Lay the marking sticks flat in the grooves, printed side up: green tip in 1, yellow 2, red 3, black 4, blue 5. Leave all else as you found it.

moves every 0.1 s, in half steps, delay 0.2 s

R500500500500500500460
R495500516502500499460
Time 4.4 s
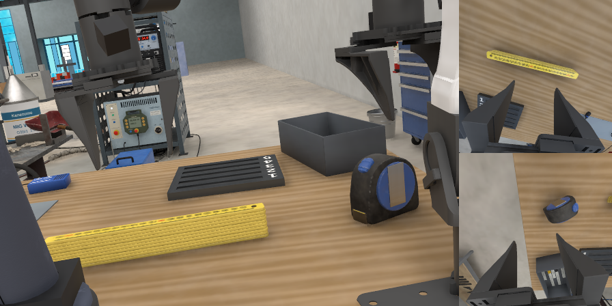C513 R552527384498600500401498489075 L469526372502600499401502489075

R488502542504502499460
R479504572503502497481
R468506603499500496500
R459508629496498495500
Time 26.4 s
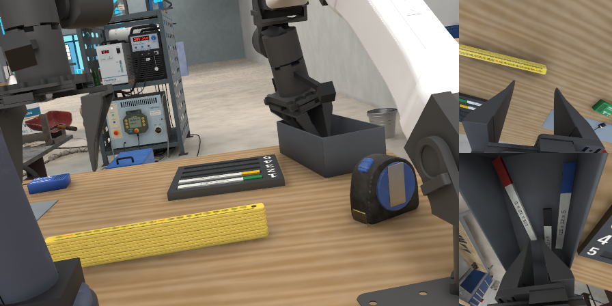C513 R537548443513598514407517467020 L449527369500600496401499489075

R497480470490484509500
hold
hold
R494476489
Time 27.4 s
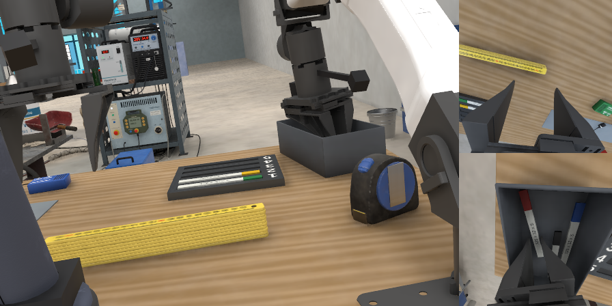C513 R539550438508600504410509458020 L449527369500600496401499489075

R492542501
hold
hold
R493536498495496504480
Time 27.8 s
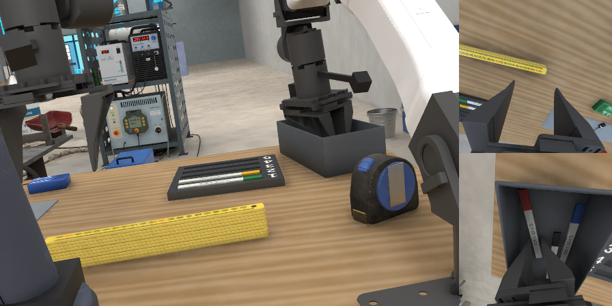C513 R539551438506600504411507456020 L449527369500600496401499489075

R495534497
R495534497
hold
hold
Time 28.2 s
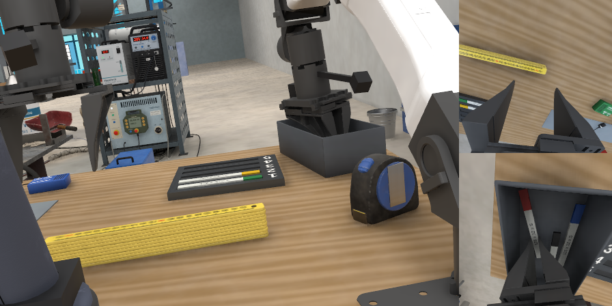C513 R539551438506600504411507455011 L449527369500600496401499489075

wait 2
R484514497490500503500
R472486498492500502500
R464430518513502500500
R452374532535498499500
R427344528544480499500
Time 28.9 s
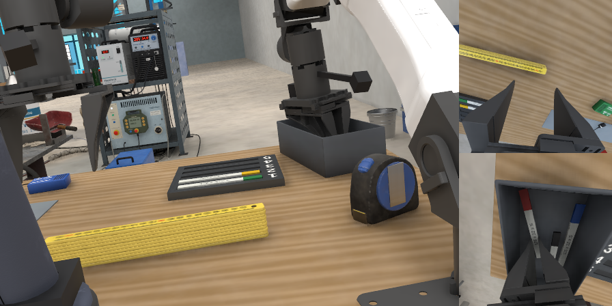C513 R538550439506600503411507455011 L449527369500600496401499489075

R400330515545454496500
R362366489528420497500
R330428462504390494500
R313482446489372487500
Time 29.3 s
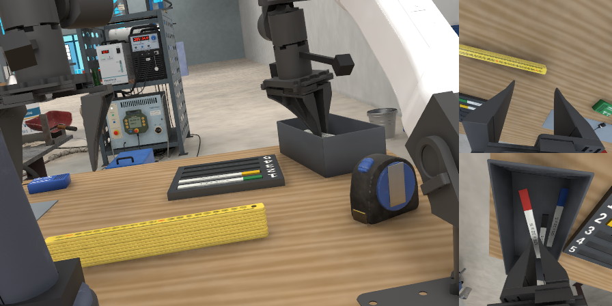C513 R530538441504599515414511451011 L449527369500600496401499489075

R312512443486366483500
R322538454489374485500
R342570471492392488500
R395598487486424490500
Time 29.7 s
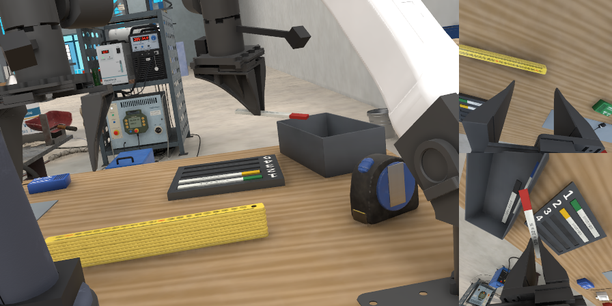C513 R503528435498598521450517415011 L449527369500600496401499489075

R442614502485456492500
R482604510487480492500
R502584512489492493500
R505556509
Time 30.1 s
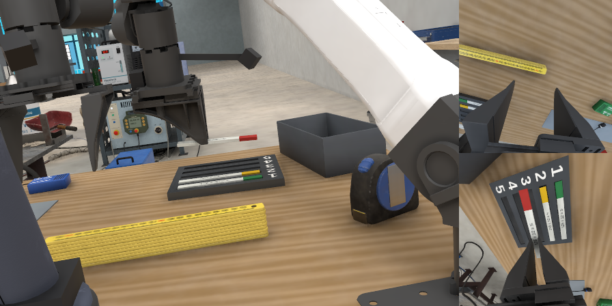C513 R484538429497599513491513401011 L449527369500600496401499489075

R504538507
R504530507497498499500
hold
hold
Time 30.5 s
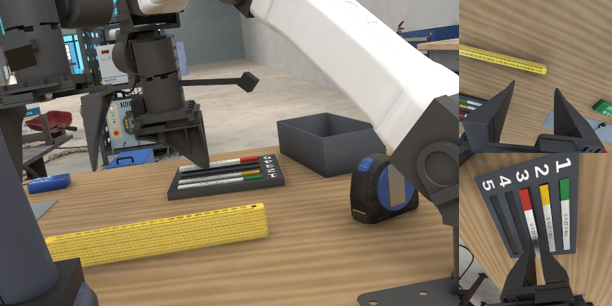C513 R484545429499599510494510401011 L449527369500600496401499489075

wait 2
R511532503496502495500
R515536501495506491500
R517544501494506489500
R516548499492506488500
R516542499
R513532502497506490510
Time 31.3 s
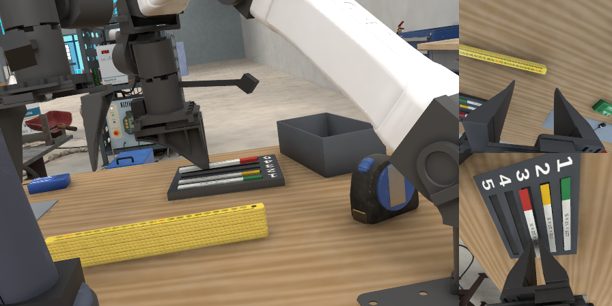C513 R484546429500600509494509401011 L449527369500600496401499489075

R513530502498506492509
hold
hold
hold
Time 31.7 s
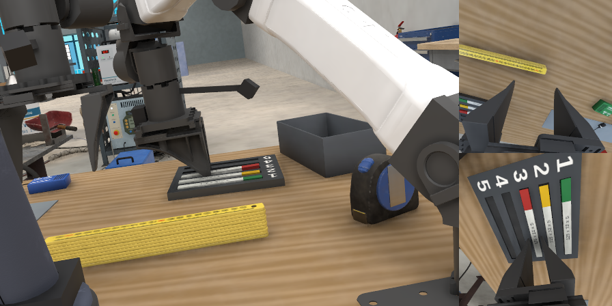C513 R484548429501600508494508401020 L449527369500600496401499489075

hold
R516454499504514505500
R528386497512528517500
R565352498512562530500
R602336505510594539500
R633358522508622546500
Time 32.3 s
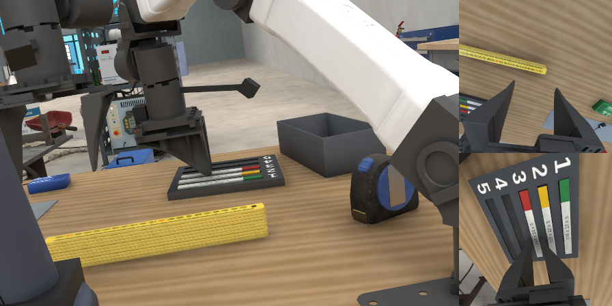C513 R485546429500600509489509401020 L449527369500600496401499489075

R649416534499636549500
R653496533482642543500
R645558527469640541500
R623592524465628536500
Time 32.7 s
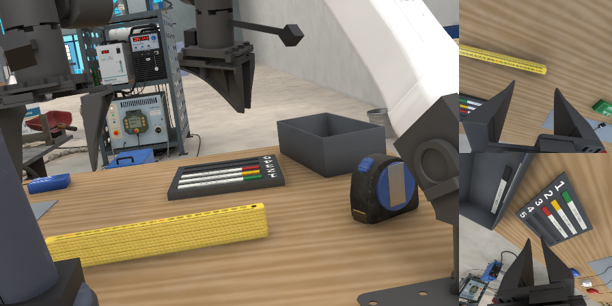C513 R509526437488597521433508426020 L449527369500600496401499489075

R595620526466610532500
R551638521471576522500
R511634513478544516500
R483600505488520510500
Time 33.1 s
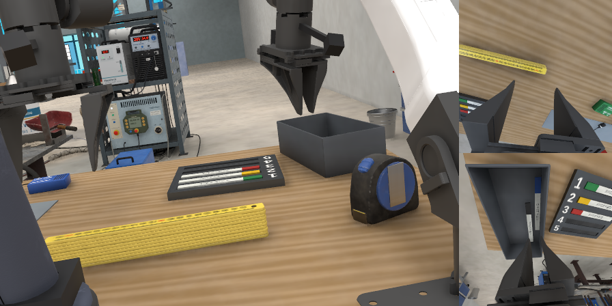C513 R529536442486598516404491473020 L449527369500600496401499489075

R474564504
R478538505
R482526504500502506500
hold
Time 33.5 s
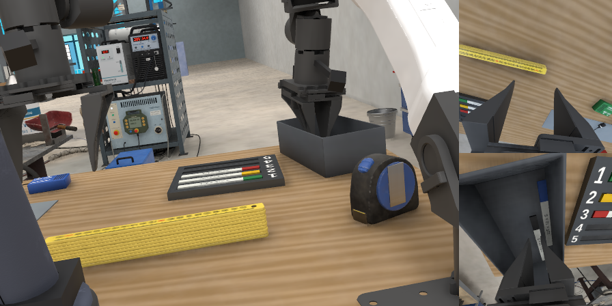C513 R530546441485598511403488481020 L449527369500600496401499489075

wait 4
R482530497497496503500
R479544492495490504500
R476552491492488502500
R475552489
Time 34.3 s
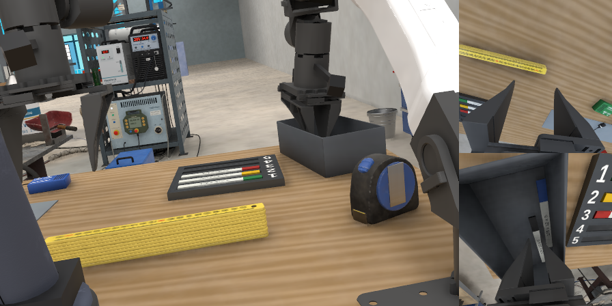C513 R529547441485598512403487481020 L449527369500600496401499489075

R479548492
hold
hold
R487536494495494504480
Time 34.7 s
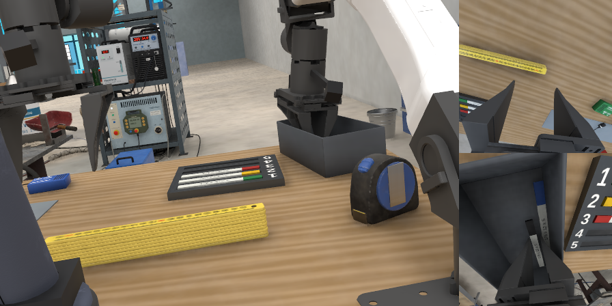C513 R528550441485598510403487479020 L449527369500600496401499489075

R487534494
hold
hold
hold
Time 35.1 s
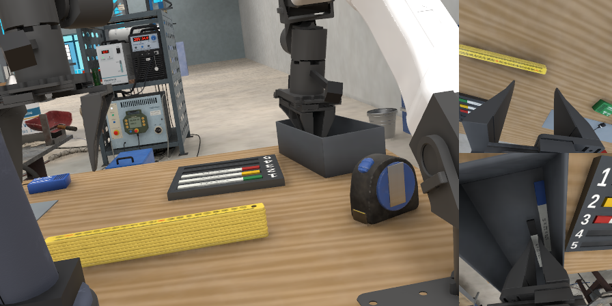C513 R528550441485598510403487479011 L449527369500600496401499489075

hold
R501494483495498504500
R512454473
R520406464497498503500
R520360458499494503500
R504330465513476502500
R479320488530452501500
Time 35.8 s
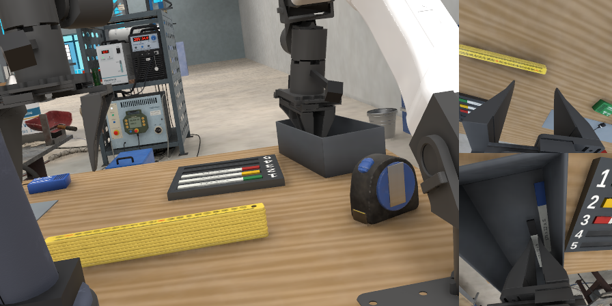C513 R529549440485599509403487479011 L449527369500600496401499489075

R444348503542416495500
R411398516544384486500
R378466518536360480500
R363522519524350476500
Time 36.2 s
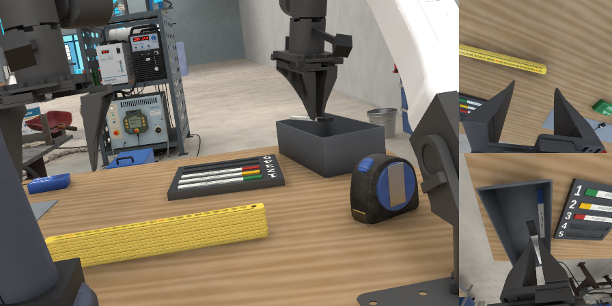C513 R529530437484598514406490466011 L449527369500600496401499489075

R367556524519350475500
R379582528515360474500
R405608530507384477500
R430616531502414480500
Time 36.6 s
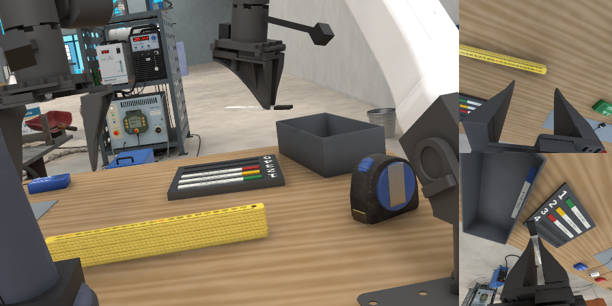C513 R509527436481597515445502417011 L449527369500600496401499489075

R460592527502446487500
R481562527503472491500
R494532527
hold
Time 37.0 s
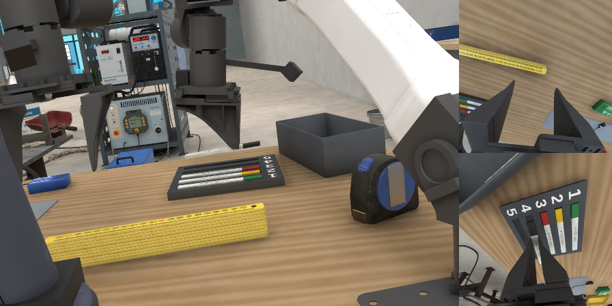C513 R495544436484599503491502400011 L449527369500600496401499489075

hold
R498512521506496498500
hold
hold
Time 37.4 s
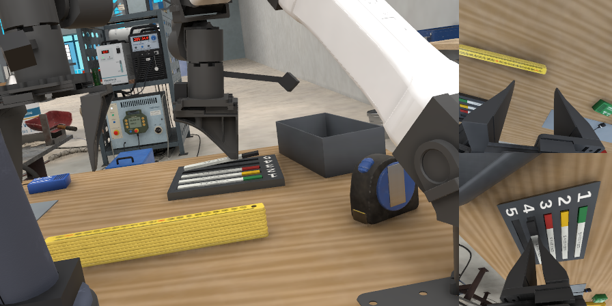C513 R495545436485599504493503400011 L449527369500600496401499489075

hold
R492514507494494513500
R488516495483494524500
R490516495
R500516494485498518500
R504516494488498508500
R502516493
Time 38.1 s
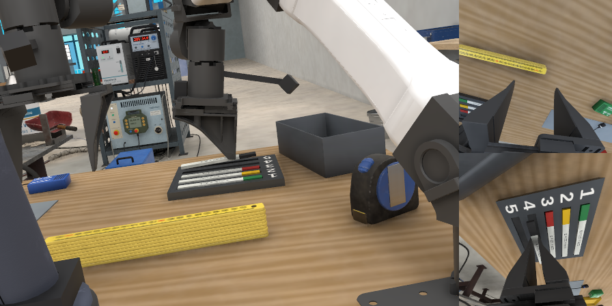C513 R494545437479598501494500400011 L449527369500600496401499489075

hold
hold
hold
R496526493490496503500
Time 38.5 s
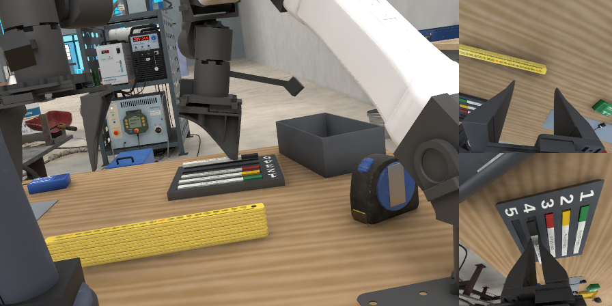C513 R495545437477597499494498400011 L449527369500600496401499489075

R493536492489496504500
R493544490
R495546491488496502500
R498540492
R498534492490498501510
R498530492492498501509
